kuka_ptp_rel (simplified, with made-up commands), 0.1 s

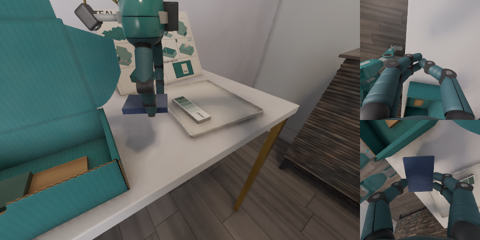R joints 86 58 -72 117 88 -86 107, 400 -135 124, 0 0 -100, 87 -49 0, 49, tips 0 -34 145, 12 33 146, -12 33 147. L joints 65 98 -62 119 95 -76 -135, 367 390 124, 0 0 -100, 99 12 0, 0, tips 0 5 144, 12 -4 146, -12 -3 146. Torso joints 472. Base. Head -33 36. Camera 181 -48 239, 68 -45 -58, -55 -83 0

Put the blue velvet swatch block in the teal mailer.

R: PTP_REL {A1 1.74, A2 -2.62, A3 -0.89, A4 -0.88, A5 0.23, A6 0.08, A7 -2.13}
R: GRIP(34.4)
L: PTP_REL {A1 0.11, A2 0.17, A3 0.11, A4 0.12, A5 0.09, A6 -0.03, A7 0.02}
